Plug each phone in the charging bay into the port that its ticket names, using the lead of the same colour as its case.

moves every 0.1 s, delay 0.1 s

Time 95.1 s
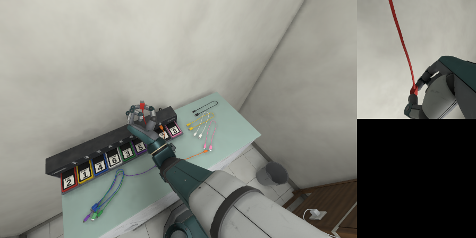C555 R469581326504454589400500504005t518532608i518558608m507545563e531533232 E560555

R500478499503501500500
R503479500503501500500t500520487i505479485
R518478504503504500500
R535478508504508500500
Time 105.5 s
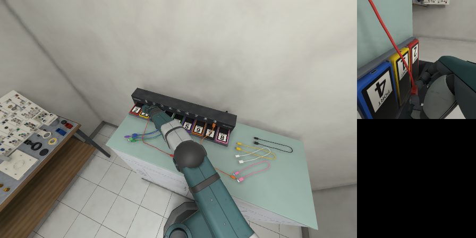C555 R456676397523566571404502529004t515532607i518558609m507545563e509597284 E560555

hold
hold
R500499500t503519487
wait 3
R501500502500503505500
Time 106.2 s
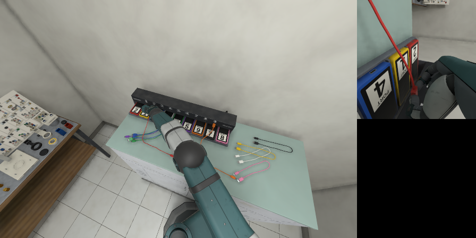C555 R456676397523566571404502529004t516532607i518558609m507545563e509597284 E560555

R502501505500506509500
R503501505500505507500
R503500505501502503500
R502500504
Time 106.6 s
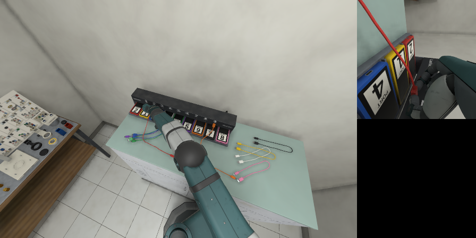C555 R457676399521568570407493535004t516532607i518558609m507545563e509598285 E560555

R502500504
R502500504
R502500503500501500500
R502500502
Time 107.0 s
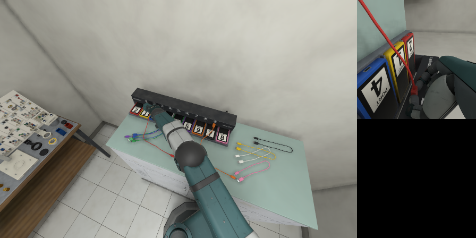C555 R457676400521568570407493535004t516532608i518558609m507545563e510600285 E560555

hold
R501500502500500500500
hold
hold
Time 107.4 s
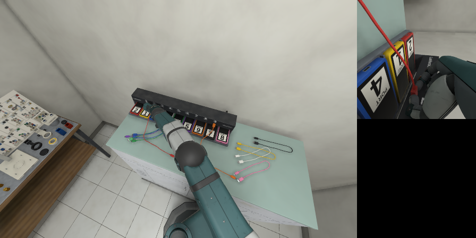C555 R457676401522568570407493535004t516532608i518558609m507545563e510600286 E560555

hold
R502500501
R503500502
R504501503t503518488i505480485
R504501504500501500500
